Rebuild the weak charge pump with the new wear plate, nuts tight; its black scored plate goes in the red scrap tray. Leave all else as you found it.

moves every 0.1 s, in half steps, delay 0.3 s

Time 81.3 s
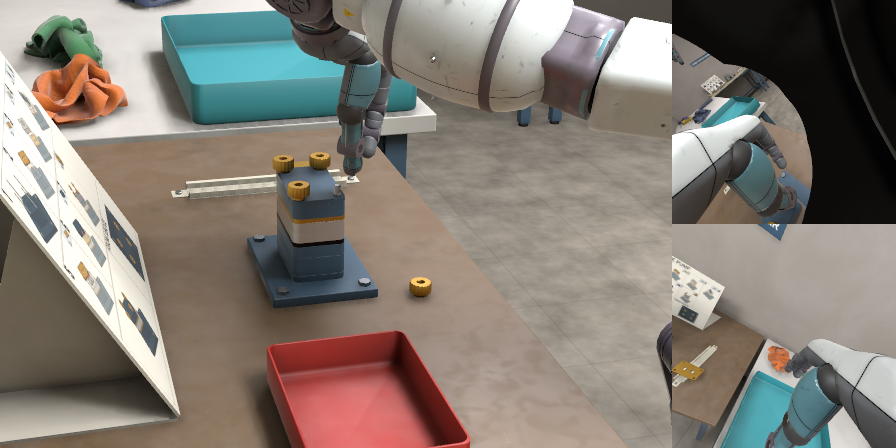C524 R517538702500600500401500488119t521486652i530630654m506630655e634481777 L506607549500600501463500407018t521469653i523416655m509446593e591571481

L441514538498530501500
L461526525498528501500
L481530512498526501500e469478532
L495524504500524503500e480470510
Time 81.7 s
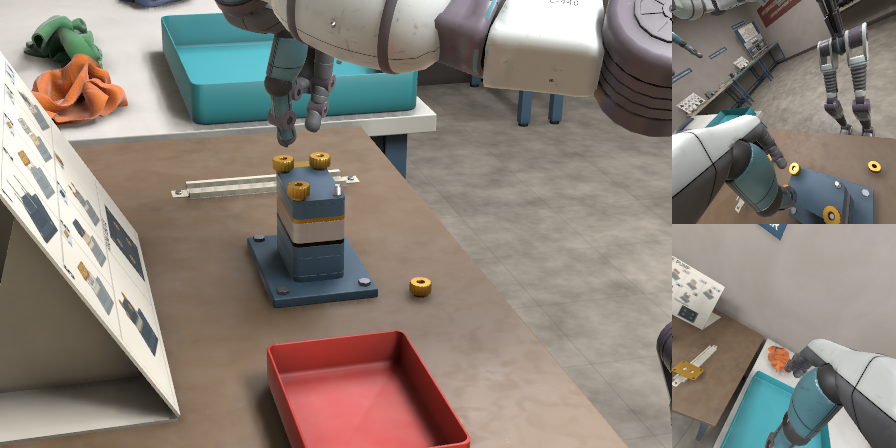C524 R517539702500600500401500488119t521486652i530630654m506630655e634481777 L490606559501600501444501417018t521469653i523416655m509445593e572566499

L499512498500516503500e490476500
L502508499500508500500
L500504500500504500500
hold
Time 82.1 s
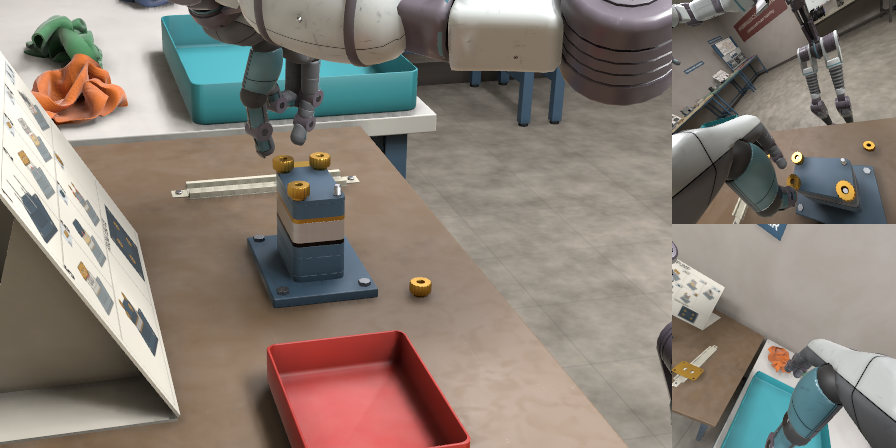C524 R517538702500600500401500488119t521486652i530630654m506630655e634481777 L488611561500600500432500427018t521469653i523416655m509445593e568563503

hold
hold
L500510500
L500518500t500498500i500502500
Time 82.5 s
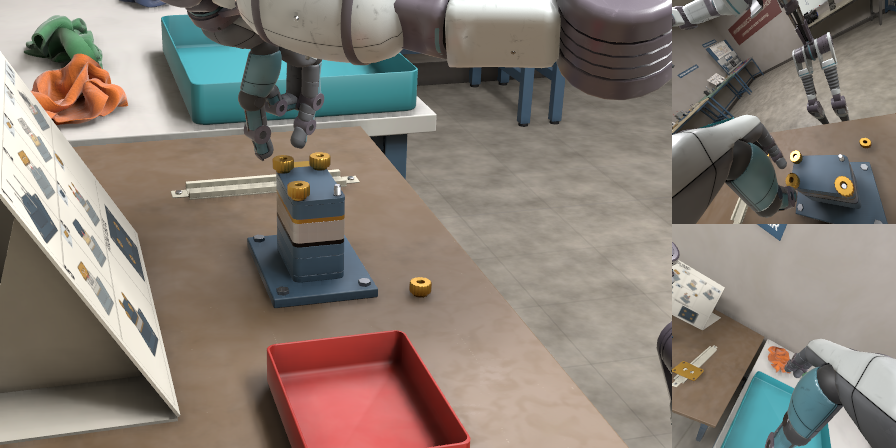C524 R517538702500600500401500488119t521486652i530630654m506630655e634481777 L488611561500600500430500429018t521469653i523416655m509445593e567562504

L500522500t500495500i501506500
L498516501
L498510501t500496500i501506500
L501508502t500496500i501506500
Lt500501500i500501500
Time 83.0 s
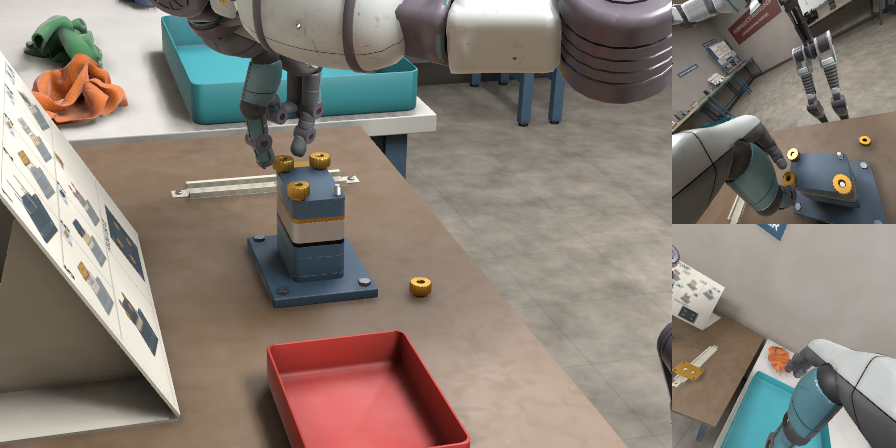C524 R517539702500600500401500488119t521486652i530630654m506630655e634481777 L488614561500600500430500429014t522467653i523418655m509445593e568563504

L500502500500498500500t501494499i501506498m500500499
L499502498500482500500t501487496i501511496m500501496
L499502498500462500500t502483495i502515495
L499500498500438500500m500500496
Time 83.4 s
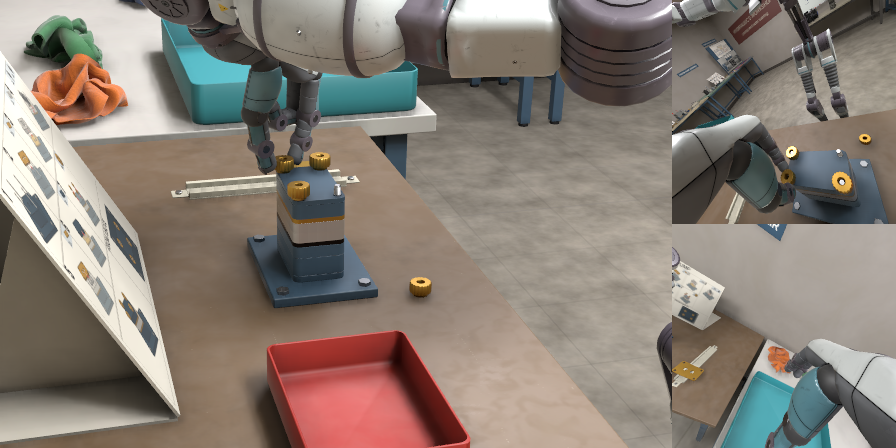C524 R517538702500600500401500488119t521486652i530630654m506630655e634481777 L488616561500600500430500429010t521465654i524423655m509445593e568563505

L499500498500418500500t502484496i502516495m500500496e559530436
L500500497501408502500m500500496
L500500497501408502500m500500496
L500500497502408503500
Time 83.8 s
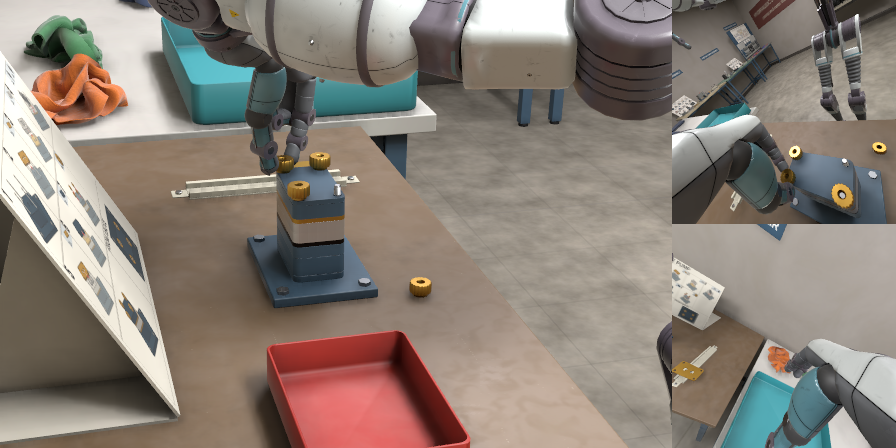C524 R517539702500600500401500488119t521486652i530630654m506630655e634481778 L487616561500600499456500410007t521463653i524424654m509446588e575568496

L499500498502408503500t504484496m500500496
L500500497502408503500
L500500497502410503500i502514496m500500497e560528469
L502500499502412503500t503483495m500499498e553544490
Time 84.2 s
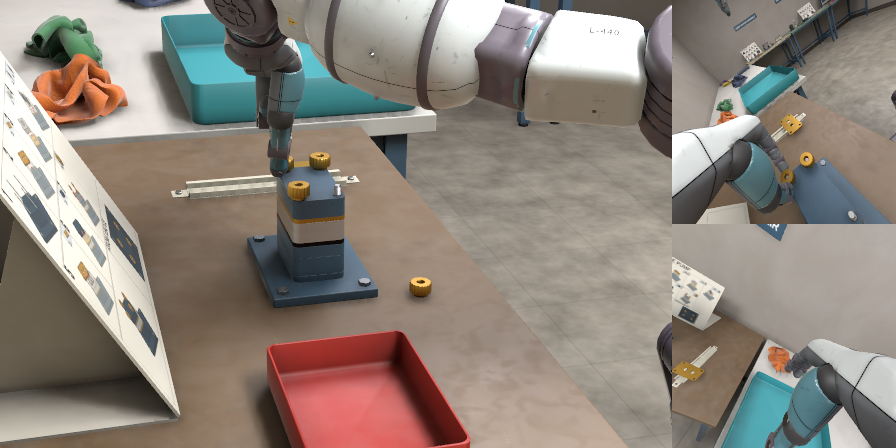C524 R517538702500600499401500488119t521486652i530630654m506630655e634481778 L487616560501600499521499402007t520463653i524424654m509446583e589574484

L500502500500414503500t502486496i502513496
L501502502500424503500t501494499i501505499
L500500503500438503500t501500500i500499500m500501501
L498500501500462503500t501500500
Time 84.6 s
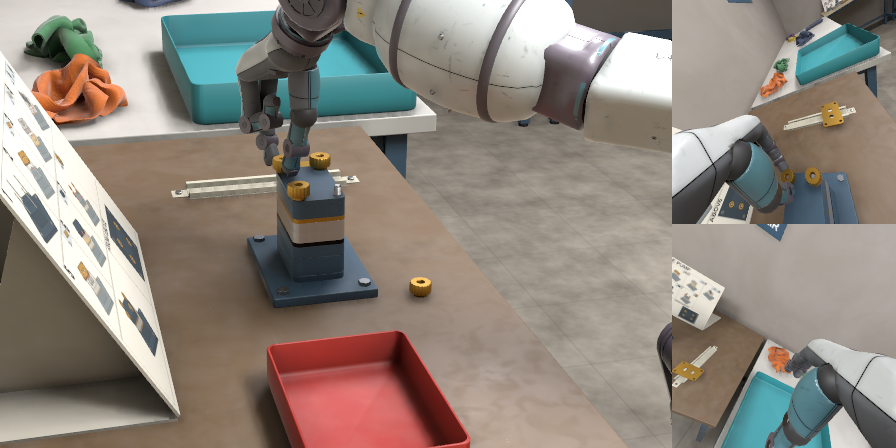C524 R517538702500600500401500488119t521486652i530630654m506630655e634481777 L487616560501600500575499433008t521463653i524424655m509445580e599581481

Lt501500500i500499500
Lt501500500i500499500
Lt501501500i500497500
Lt501503500i499496500
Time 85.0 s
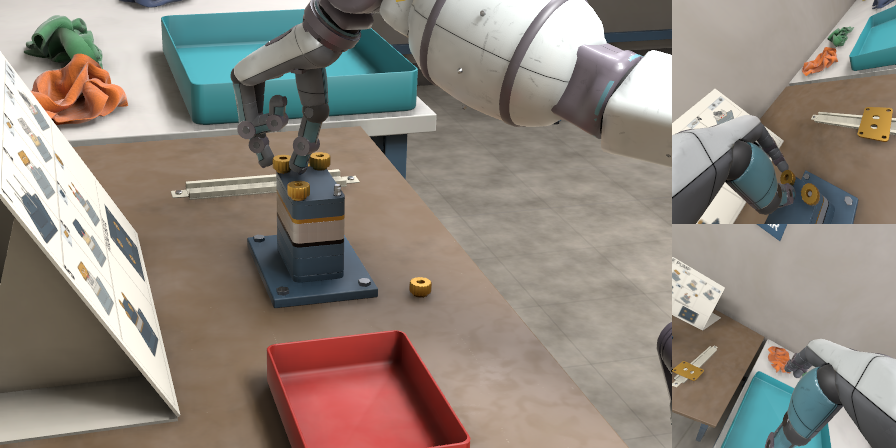C524 R517538702500600500401500488119t521486652i530630654m506630655e634481777 L487616560500600500593500464011t520466653i524423655m509446580e601584482

Lt501503499
hold
L501500502500520500500t500499500i500498500m500500503
L501502502500546500500m500500506
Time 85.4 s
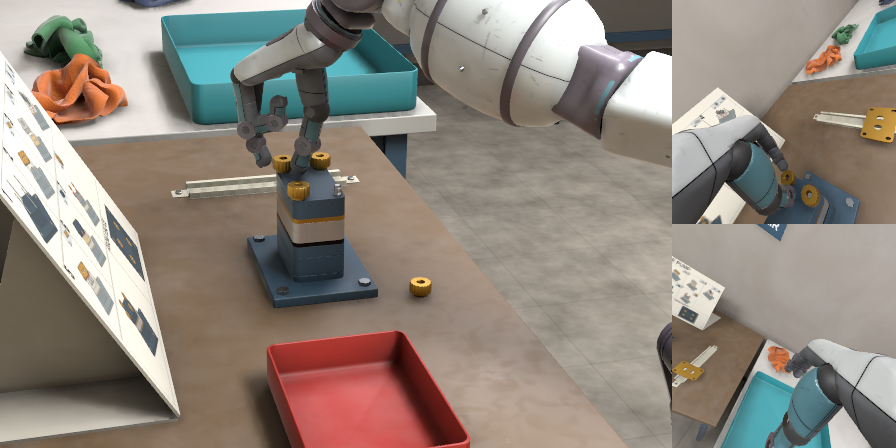C524 R517538702500600500401500488119t521486652i530630654m506630655e634481777 L487616560500600500594500465014t521468654i524420655m509446580e601584482

L500500500500568500500m500500504e484462482
L500502500500578497500t500499500m500500508
L499498498502584499500
L501502502502588499500m500499506
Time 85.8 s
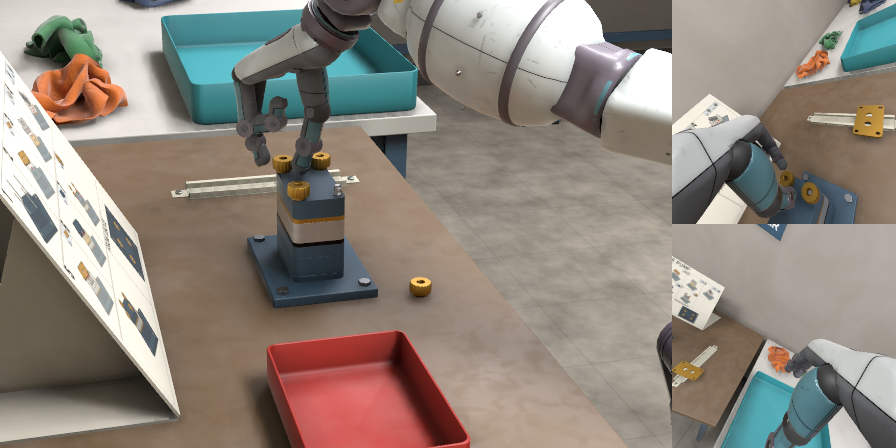C524 R517538702500600500401500488119t521486652i530630654m506630655e634481777 L487616560499600500587500451016t521468653i523418655m509446583e601582481

L500500500502592499500
L500498503500598497500
L500498503500604497500t500499500i500502500
L499500506500606497500t500495500i500505500
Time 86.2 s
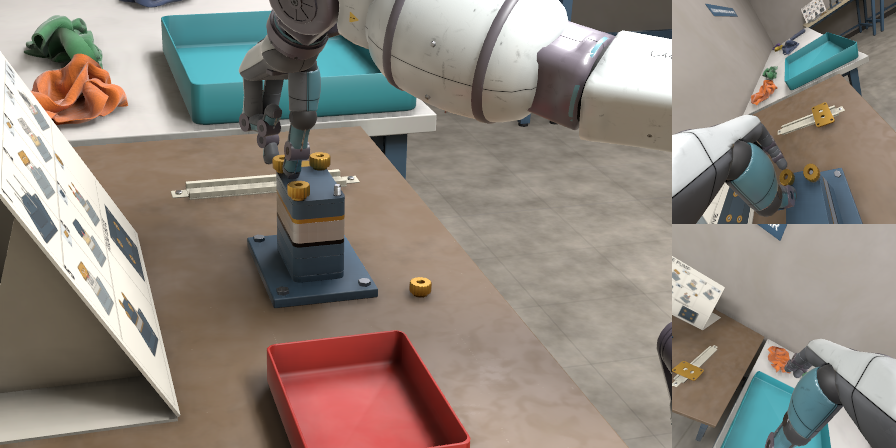C524 R517538702500600500401500488119t521486652i530630654m506630655e634481777 L488616560499600499539500408016t521468653i523417655m509446592e591575483

L499500506499606496500i500505500
L501498504498594497500t500495500i501505500e423456570
L500496503498574497500t500501500i501505500
L503498500498544497500i500503500
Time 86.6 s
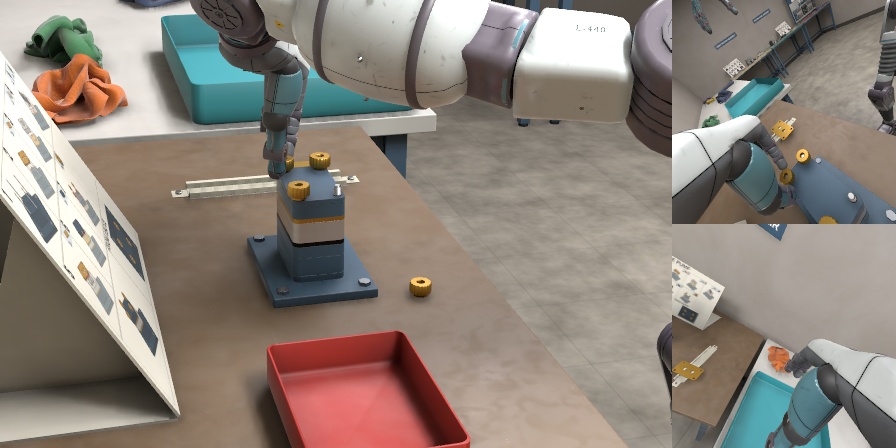C524 R517538702500600500401500488119t521486652i530630654m506630655e634481777 L488616560498600501477500403013t521466653i523419655m509445593e579571493

L503498500497516500500t500494498i501506498m500500499
L500500497497486500500t501486496i502511496m500501496
L499500496499464498500t502481495i503515495
L499500496500440500500m500500496
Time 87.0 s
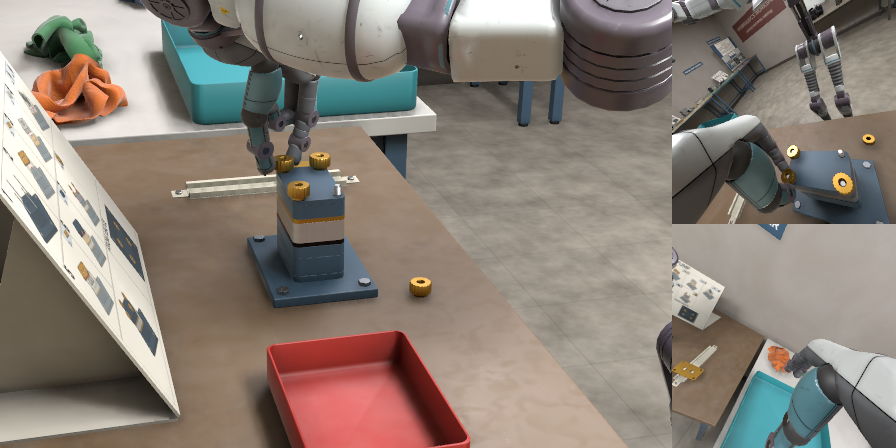C524 R517539702500600500401500488119t521486652i530630654m506630655e634481777 L488616561500600501430501428011t521466653i523423655m509445593e568564504

L500500497500420500500t503484496i502515495m500500496e561528438
L502498496501410502500t504484496m500500496
L502498496501408502500t505484496m500500496
L502500496501406502500
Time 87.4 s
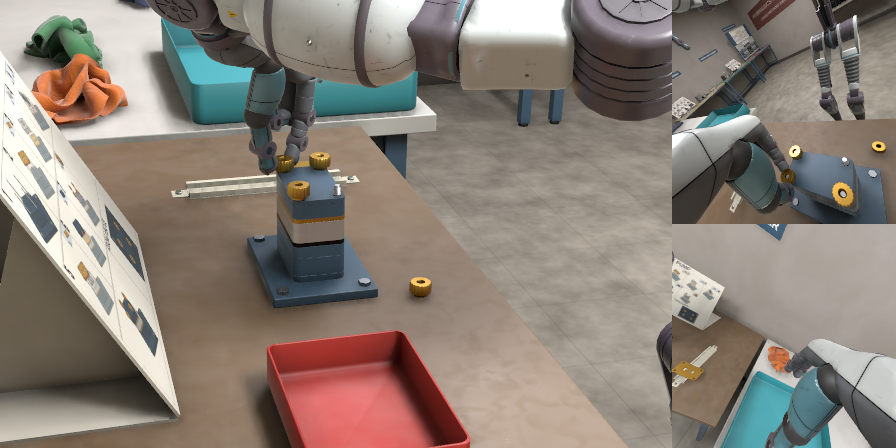C524 R517539702500600500401500488119t521486652i530630654m506630655e634481777 L487616561500600500449500414007t519462653i525424655m509446588e572567500

L502500496502406503500t506484496m500500496
L503500498502408503500
L504500499502410503500m500500497
L504500499502412503500m500499498e556544487
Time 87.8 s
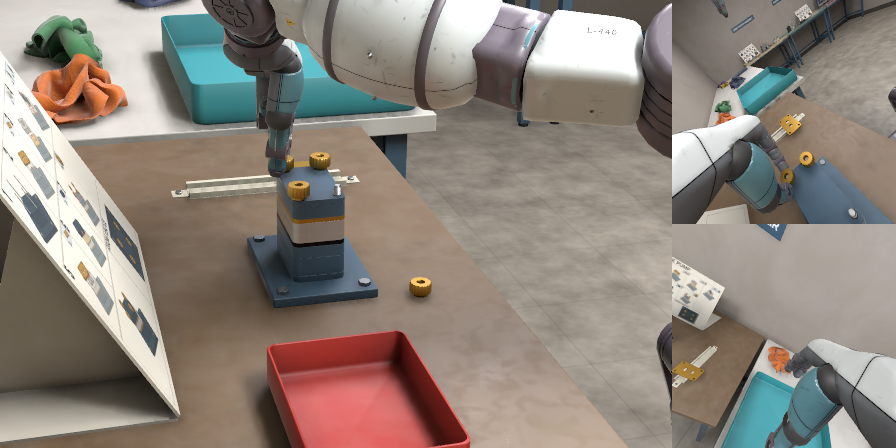C524 R517539702500600499401500488119t521486652i530630654m506630655e634481778 L487616560501600498519498402007t519462653i524424655m509446583e589574484

L504500499502412503500t505486497i502514496
L504500502501422502500t503494499i501506499
L502498503500438503500t500501500i501500500m500501501
L502500503500460503500i500500499
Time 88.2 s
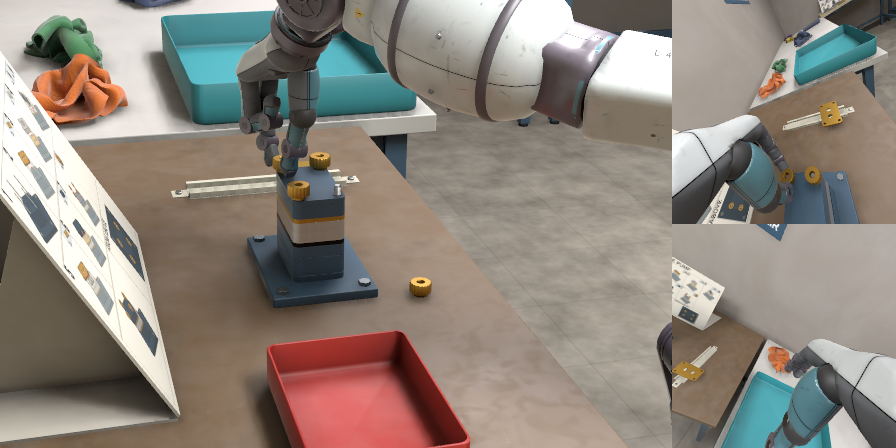C524 R517538701500600500401500488119t521486652i530630654m506630655e634481777 L487616560501600500573499432007t519462653i524424655m509445580e599581481

Li500499500
Lt501500500
Lt501501500i500498500
Lt501504500i499497500
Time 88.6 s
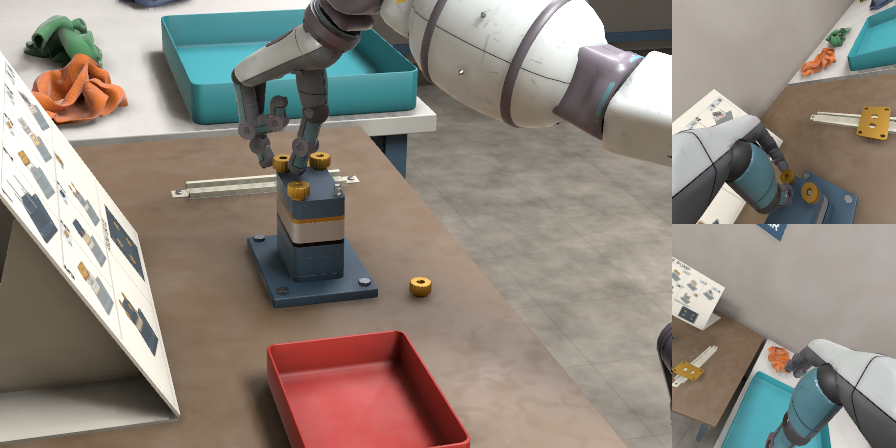C524 R517538702500600500401500488119t521486652i530630654m506630655e634481777 L488616560500600501593500463010t518464653i524423655m509446580e602584482

hold
Lm500500501
Lt501500500i500498500m500500506
L500500500500518500500t502499500m500500504
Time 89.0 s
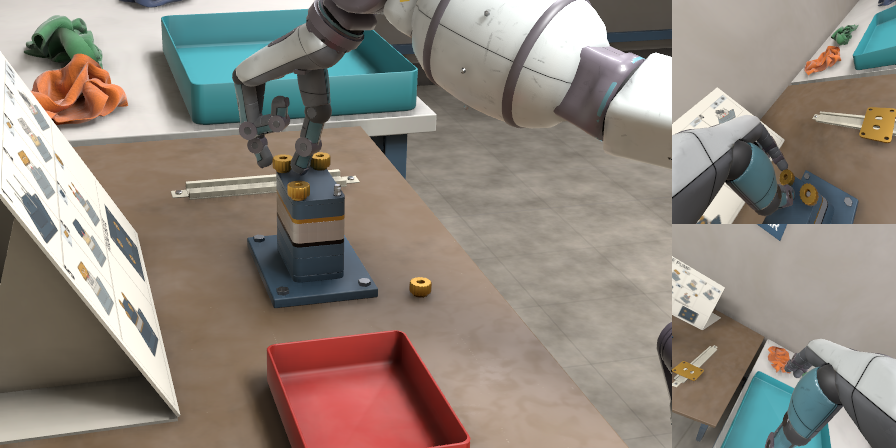C524 R517538702500600500401500488119t521486652i530630654m506630655e634481777 L488616560500600500594500465014t519467653i523420655m509446580e602584482

L498500501499542498500i500498500m500500508
L498500501499564498500e482462483
L498500501500578500500m499500506
L497498500502586499500
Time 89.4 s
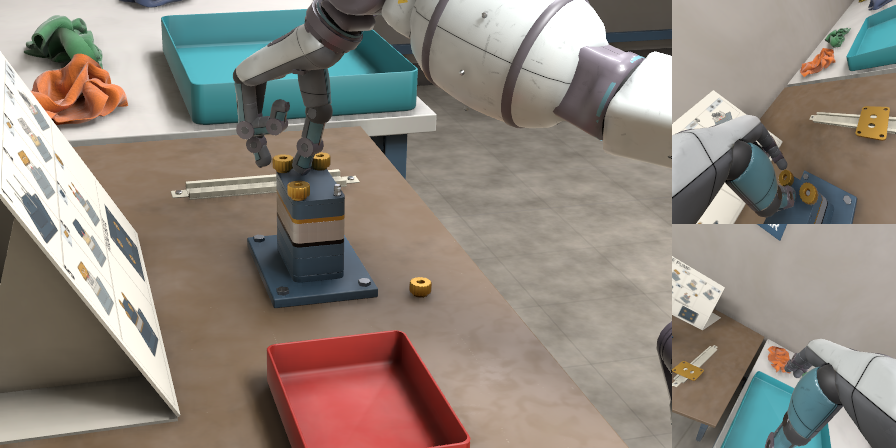C524 R517538702500600500401500488119t521486652i530630654m506630655e634481777 L488616560500600500588500453015t521468653i523417655m509446586e601583481

L498500501502588499500m500499502
L498498501502590499500
L500500503500596497500
L500498503500602497500t500499500i500502500m500500501
